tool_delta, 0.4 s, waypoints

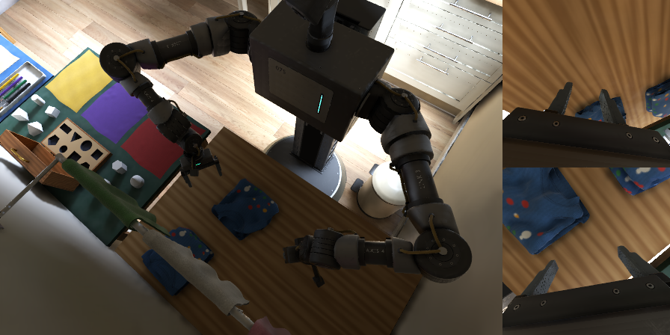R -261 1065 390, 8 95 -32, -93 -5 -37, 110. L 61 1046 105, -22 97 6, -97 -21 -14, 50. Base. Camera 1949, -7 93 37, 100 8 0

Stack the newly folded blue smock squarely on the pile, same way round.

R520491509492506526460 L476517513494510522510 B500500500
